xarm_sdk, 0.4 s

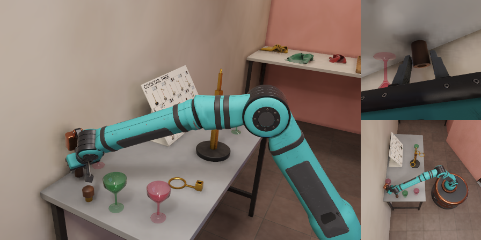R 879 537 34, 65 -2 -76, 3 100 0, 38. Camera -118 902 707, 69 -59 -42, -64 -77 4
arm.set_servo_cartesian([878.6, 536.6, 34.5, -179.9, 40.8, 178.1])
arm.set_gripper_position(293)

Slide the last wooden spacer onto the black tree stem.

arm.set_servo_cartesian([878.4, 536.1, 34.7, -179.8, 40.8, 178.2])
arm.set_gripper_position(247)
